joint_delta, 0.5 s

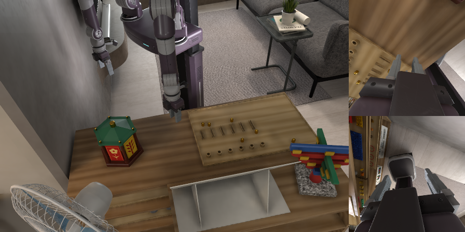R joints -14 21 41 115 2 3 12, 329 -117 170, 0 0 -100, 0 -100 0, 94. L joints 47 30 42 103 3 4 -52, 270 416 124, 0 -1 -100, -3 -100 1, 32. Torso joints 784. Base. Camera 769 1152 996, -40 -60 -70, -77 63 -10

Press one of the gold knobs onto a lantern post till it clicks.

R501501499500496500503500 L720569567435377430282500 B500500500
